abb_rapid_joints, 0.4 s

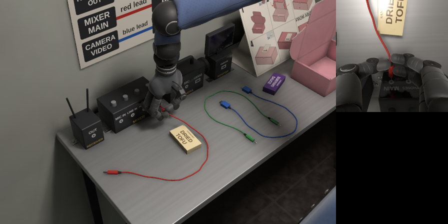R joints 101 18 -113 97 -68 5 73, 778 3 43, 4 1 -100, -9 100 1, 2, tips 0 -15 158, 15 6 161, -15 13 160. Torso joints 704. Base. Camera -38 434 903, 64 -35 -68, -48 -88 0
MoveAbsJ [100.9,17.9,-113.2,96.6,-68.0,5.5,73.0], vmax, fine, tool0;
g_MoveTo 1.6;
Set_thumb [0.0,-14.7,158.0];
Set_index [15.2,5.9,160.6];
Set_middle [-15.2,12.9,160.2];
Set_torso [704.5];
Set_base [0.0,0.0,0.0];

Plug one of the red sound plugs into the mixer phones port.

MoveAbsJ [100.9,17.5,-113.3,95.8,-68.1,5.3,72.6], vmax, fine, tool0;
g_MoveTo 0.0;
Set_thumb [0.0,-11.2,155.9];
Set_index [15.2,3.1,158.2];
Set_middle [-15.2,8.8,158.3];
